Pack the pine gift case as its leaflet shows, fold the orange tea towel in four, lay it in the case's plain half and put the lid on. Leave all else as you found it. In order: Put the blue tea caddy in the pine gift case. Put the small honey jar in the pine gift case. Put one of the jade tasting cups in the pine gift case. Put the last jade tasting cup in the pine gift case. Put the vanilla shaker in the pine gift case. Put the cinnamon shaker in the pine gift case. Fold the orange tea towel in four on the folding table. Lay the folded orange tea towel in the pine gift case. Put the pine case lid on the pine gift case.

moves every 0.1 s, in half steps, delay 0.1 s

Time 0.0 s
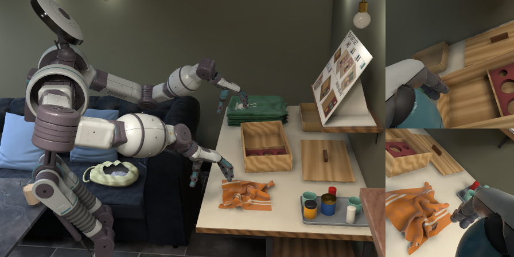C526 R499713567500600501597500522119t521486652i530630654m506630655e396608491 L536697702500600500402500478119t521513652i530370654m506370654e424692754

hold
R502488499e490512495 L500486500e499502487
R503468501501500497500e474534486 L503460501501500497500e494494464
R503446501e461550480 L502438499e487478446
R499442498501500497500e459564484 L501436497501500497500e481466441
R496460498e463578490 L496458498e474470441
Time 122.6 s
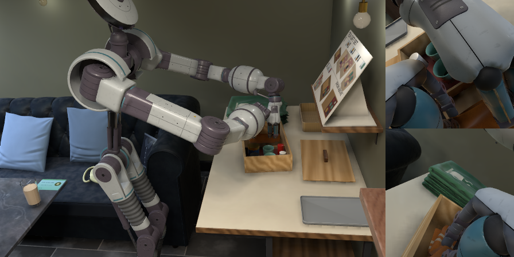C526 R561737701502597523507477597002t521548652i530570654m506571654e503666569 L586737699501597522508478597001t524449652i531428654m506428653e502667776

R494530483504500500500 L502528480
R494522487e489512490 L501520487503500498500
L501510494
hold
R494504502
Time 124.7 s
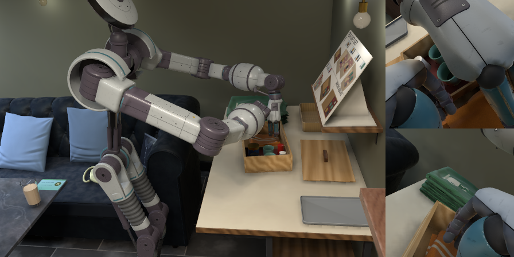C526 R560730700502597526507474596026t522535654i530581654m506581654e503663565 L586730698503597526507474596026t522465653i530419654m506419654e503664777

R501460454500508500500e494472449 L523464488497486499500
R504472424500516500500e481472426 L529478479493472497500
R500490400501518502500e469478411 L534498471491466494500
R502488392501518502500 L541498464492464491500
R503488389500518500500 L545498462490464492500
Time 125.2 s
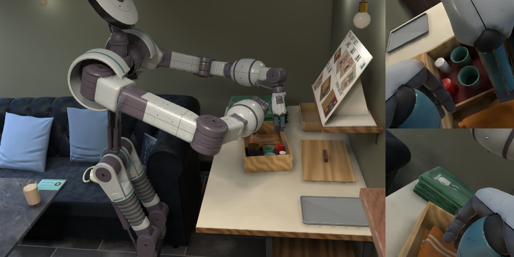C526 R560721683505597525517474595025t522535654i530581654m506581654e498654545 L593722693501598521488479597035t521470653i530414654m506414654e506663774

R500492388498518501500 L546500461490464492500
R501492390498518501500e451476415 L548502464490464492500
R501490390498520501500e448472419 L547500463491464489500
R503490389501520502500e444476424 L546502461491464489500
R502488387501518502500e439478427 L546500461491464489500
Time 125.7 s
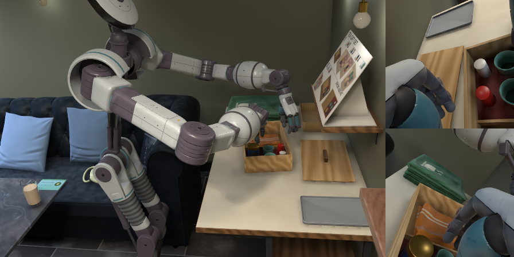C526 R561718657509597524531475592025t522535654i530581654m506581654e488650528 L604722684501599514459487590035t521470653i530414654m506414654e508666770

R502490387498518501500 L545500462489464490500
R501490390498518501500 L544502465491464489500
R501492390498518501500 L540506465492464491500
R501492390500518500500e437478443 L539508468492464491500e507516477
R501490390500520500500 L537508469492464491500
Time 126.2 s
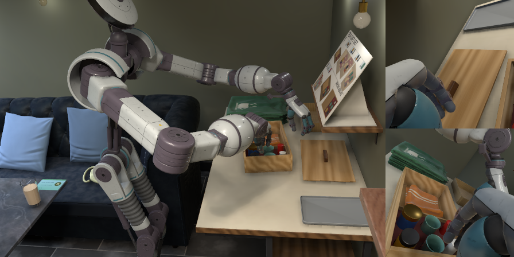C526 R561716628512597522546475585025t522535654i530581654m506581654e471645510 L616723674504600507432498573035t521470653i530414654m506414654e510670762

R502490392498518501500 L539512468492466491500
R501492405498516501500 L546518461492466491500
R503492422500514500500 L555528453492466491500
R502496447500510500500e471486481 L558536449492466491500
R502498466 L556540450492464491500
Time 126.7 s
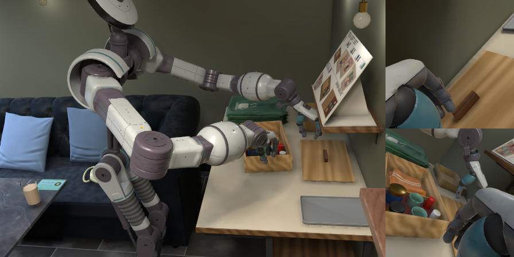C526 R562713602515597520559475577025t522535654i530581654m506581654e456641499 L627726664509600500413508549035t521470653i530414654m506414654e513676751

R502498485498502501500 L552540455492464488500
L545538462494468490500
L532528472495476492500
L521516482498484494500
L511510491500492496500
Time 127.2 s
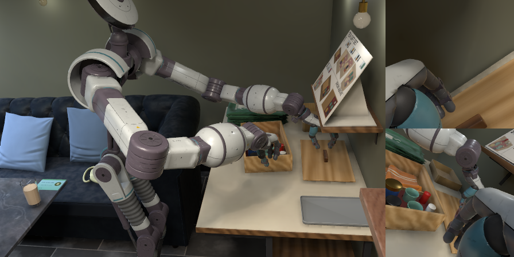C526 R562713597515597519561476576025t522535654i530581654m506581654e454639497 L640735654515599496404515522035t521470653i530414654m506414654e515683732

hold
hold
hold
L499506498
L499514498
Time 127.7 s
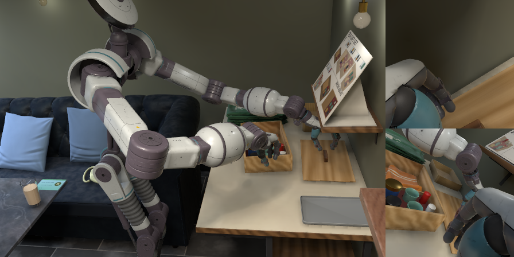C526 R562713597515597519561476576025t522535654i530581654m506581654e454639497 L641736653517599497403517518035t521470653i530414654m506414654e515684730

L499526498
L500536500
L500540500
L500536500
L500528500
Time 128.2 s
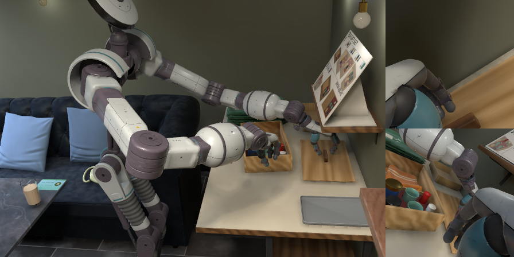C526 R562713597515597519561476576025t522535654i530581654m506581654e454639497 L641743652517599497403517518035t521470653i530414654m506414654e514686728

L500518500
L500510500e501498502
R500502500
L501510502
Lt501500501m500501500
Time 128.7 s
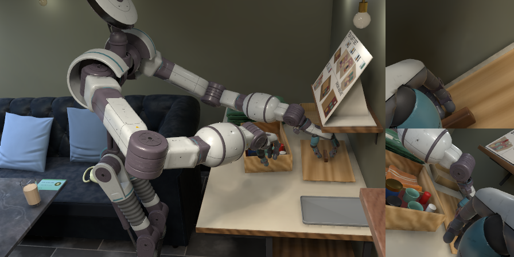C526 R562713597515597519561476576025t522535654i530581654m506581654e454639497 L641746652517599497403517518035t521469653i530414654m506414654e514686727

Lt501496501i500504500m500505500
hold
Lt501495500m500505500
Lt501494500i500504500m500505500
Li500504500m500505500
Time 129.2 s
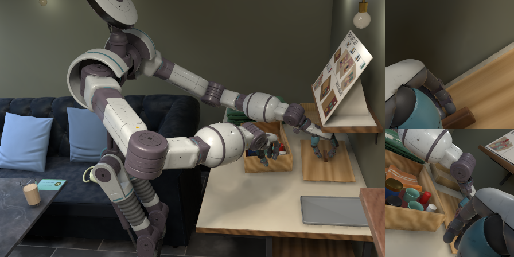C526 R561713597515597519561476576025t522535654i530581654m506581654e454640497 L641746652516599497403517519029t521467654i530418654m506419654e514686727

Lt500495500i500504500m500505500
Lt500494500i500504500m500505500
Li500504500m499500500
Lt500494500i500504501m500499500
Lt500499499i500504500
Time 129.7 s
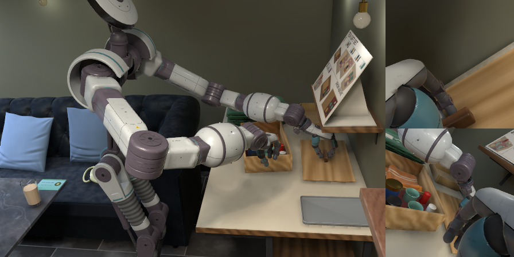C526 R562713597515597519561476576025t522535654i530581654m506581654e454639497 L641746652516599496403517519017t521461654i530424654m505424655e515686727

Lt501497499i500501500m500501500
Lt501492498i500504498m500504499
Lt502485496i500507497m500506498
Lt502481494i500510496m501506497
L501498502t502482495
L499486503
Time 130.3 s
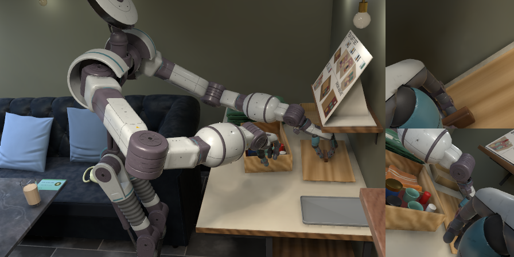C526 R562713597515597519561476576025t522535654i530581654m506581654e454639497 L641747652516599497403517519013t521459653i530426654m506425654e514687727

L495464503t501484495m500506498
L488442503
L476428503
L470430505
L473432506
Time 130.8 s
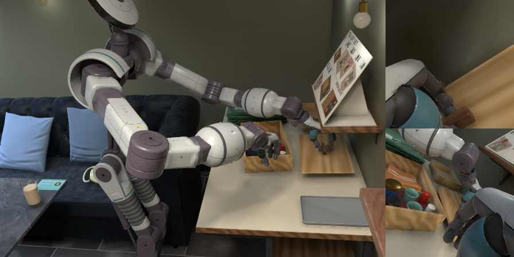C526 R562713597515597519561476576025t522535654i530581654m506581654e454639497 L638735653517598497403518518013t521459653i530426654m506425654e514686732

L477434505e503482531
L471438511e499482536
L459446517501498502500e491488541
L440466529500496504500e478502552
L425484538500494504500e467510559
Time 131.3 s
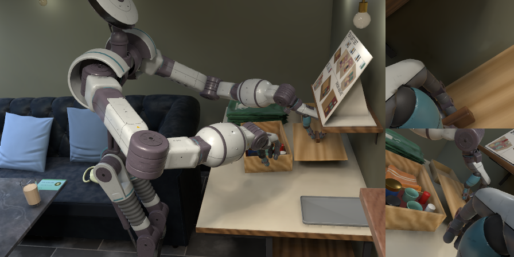C526 R562713597515597519561476576025t522535654i530581654m506581654e454639497 L630720656517598497403518517013t521459653i530426654m506425654e513683741

L416496544500494504500e458512565
L416494544500494504500e457508566
L416498544500492504500e457506563
L416502544502492506500e456504561
L416498544502494506500e457500559
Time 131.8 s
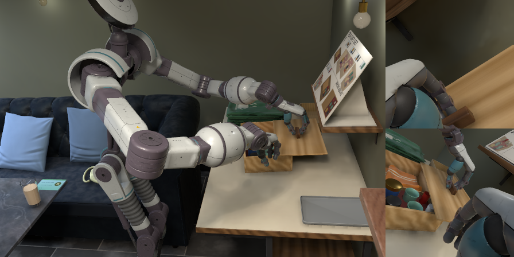C526 R562713597515597519561476576025t522535654i530581654m506581654e454639497 L606719668515599498402515511013t521459653i530426654m506425654e500686761

L416494544500494504500e455496560
L415500545500494504500e455496560
L416500544502492506500e456494557
L425502538502494506500e458492550
L433504533500494504500e461490544
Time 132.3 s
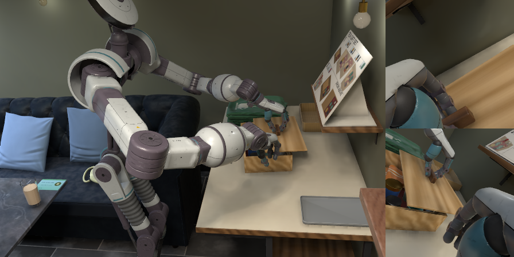C526 R562713597515597519561476576025t522535654i530581654m506581654e454639497 L587719678512599499401512506013t521459653i530426654m506425654e490685774

L443512529
L453516523
L466514517
L477510512
L489506505
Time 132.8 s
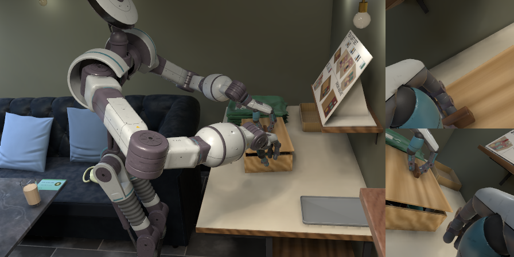C526 R562713597515597519561476576025t522535654i530581654m506581654e454639497 L575722685511599499401511504013t521459653i530426654m506425654e481684783

L496500500
hold
hold
hold
hold
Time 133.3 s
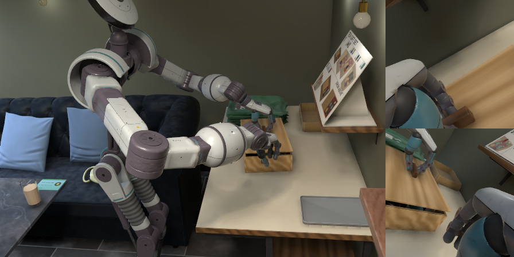C526 R562713597515597519561476576025t522535654i530581654m506581654e454639497 L574723685511599500401511504013t521459653i530426654m506425654e480683784

hold
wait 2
L495496496501502502500
L493494493499502503500
L495496492499502503500
L496502493
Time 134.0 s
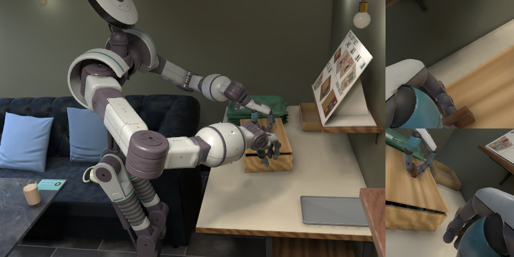C526 R562713597515597519561476576025t522535654i530581654m506581654e454639497 L573722684510600500401510505013t521459653i530426654m506425654e480683784

L497506495501500502500
L497506499
L502502503
L506500506
L507498507
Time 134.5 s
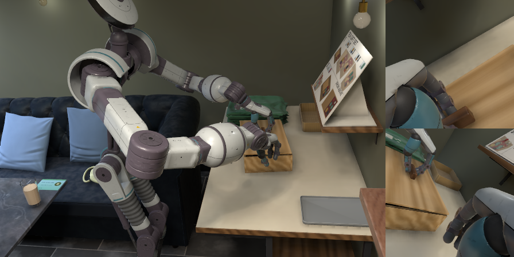C526 R562713597515597519561476576025t522535654i530581654m506581654e454639497 L573724684509600500400509505013t521459653i530426654m506425654e480684783

L507496507
L507496507
L509498506
L505500504
L501504502501500497500
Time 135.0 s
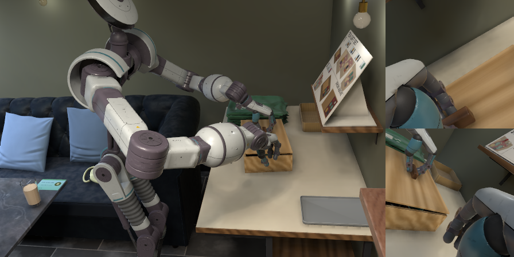C526 R562713597515597519561476576025t522535654i530581654m506581654e454639497 L574724685508600500400508505013t521459653i530426654m506425654e480684783

L497506499502500496500
L496508498502500496500
L496508498502500496500
L496506498502500496500
L497502499
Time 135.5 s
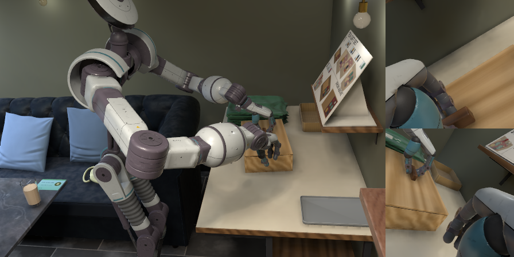C526 R562713597515597519561476576025t522535654i530581654m506581654e454639497 L574726685511599501401511505013t521459653i530426654m506425654e479685783

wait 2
L499502498t500492498i500505499m500503499
Lt500501500i500501500m500501500
Li500499500m500499500
Lt500501500
Lt500501500i500499500m500499500
L500502500i500499500m500499500
Lt501506500i500495500m500495500
Lt501511500i500490500m500491500
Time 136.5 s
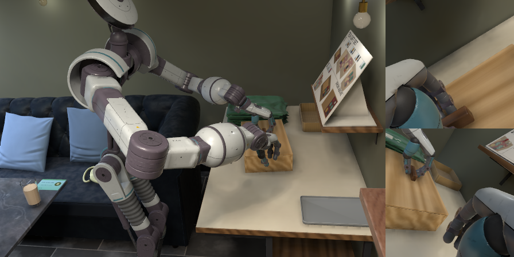C526 R562713597515597519561476576025t522535654i530581654m506581654e454639497 L574727685512599502401512505017t521460653i530424654m506423655e479685783

Lt501513500
Lt500512500i500495500
Lt500510500
hold
L498496501t500505501
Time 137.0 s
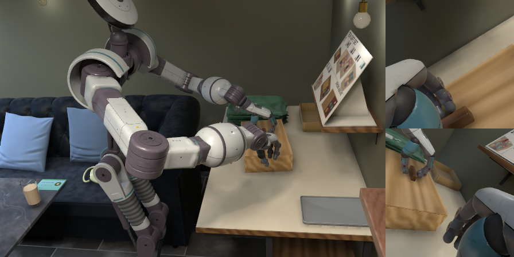C526 R562713597515597519561476576025t522535654i530581654m506581654e454639497 L574727685512599502401512505037t521471652i530414654m506414655e479685783

L498488501
L501468502t500500501e509486506
L501442502t500495500e517478508
L496430505499504498500t500494500e512470516
L490434514500510500500e504462528
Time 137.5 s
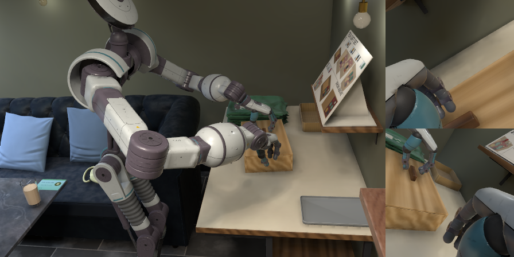C526 R562713597515597519561476576025t522535654i530581654m506581654e454639497 L574720685512599502401512505040t521475653i530414654m506414655e481683784

L484444527500518500500e490448547
L479454535500528500500
L474460541500536500500
L471460544498540501500
L471462547498540501500
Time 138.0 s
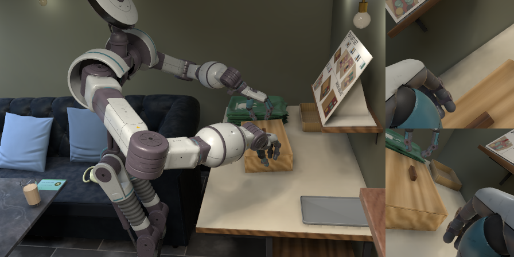C526 R562713597515597519561476576025t522535654i530581654m506581654e454639497 L569706691513599500404513524036t521470653i530414654m506414655e477669796

L470464545498538501500
L474468541498532501500
L482476531497524502500
L490488518498514504500
L497496507499506503500
